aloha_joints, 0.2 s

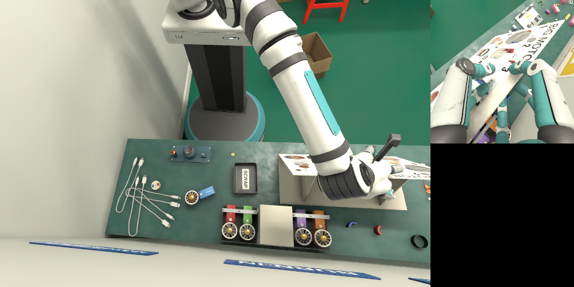R joints -35 64 51 46 67 17, 567 566 1055, -32 59 -74, 94 9 -33, 48, tips 0 -32 147, 30 -10 147, 18 26 147, -19 26 146, -30 -10 147. Torso joints 788. Base. Camera 775 255 1681, -36 -18 -92, -16 98 -13
[-0.617, 1.108, 0.892, 0.805, 1.176, 0.299, 0.30, 0.000, -0.032, 0.147, 0.030, -0.010, 0.147, 0.018, 0.026, 0.147, -0.019, 0.026, 0.146, -0.030, -0.010, 0.147, 0.788, 0.000, 0.000, 0.000]

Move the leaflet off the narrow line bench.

[-0.617, 1.113, 0.885, 0.804, 1.178, 0.302, 0.24, 0.000, -0.027, 0.147, 0.025, -0.009, 0.147, 0.015, 0.022, 0.147, -0.016, 0.022, 0.146, -0.025, -0.009, 0.147, 0.788, 0.000, 0.000, 0.000]
